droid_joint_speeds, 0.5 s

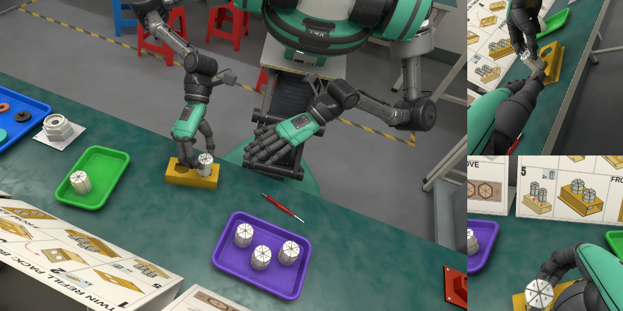R joints 36 68 -38 126 38 -61 92, 512 -213 878, 20 45 -87, 89 -46 -3, 30, tips 15 25 124, 25 70 125, 6 70 125, -10 43 56, -22 42 51. L joints 35 28 -47 125 36 -71 9, 413 -37 852, 10 -11 -99, -58 80 -15, 29, tips 55 -104 74, 27 -141 100, 4 -153 102, -17 -145 97, -40 -121 88. Torso joints 218. Base. Camera 994 -105 1470, -65 -5 -75, -20 97 11

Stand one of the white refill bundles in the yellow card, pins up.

[0.00, 0.01, 0.00, -0.01, 0.08, 0.00, -0.04, 0.84, 0.000, 0.000, 0.000, 0.000, 0.000, 0.000, 0.000, 0.000, 0.000, 0.000, 0.000, 0.000, 0.000, 0.000, 0.000, 0.00, 0.00, 0.00, 0.00, 0.00, 0.00, 0.00, 0.70, 0.000, 0.000, 0.000, 0.000, 0.000, 0.000, 0.000, 0.000, 0.000, 0.000, 0.000, 0.000, 0.000, -0.001, -0.001, 0.000, 0.000, 0.000, 0.000]
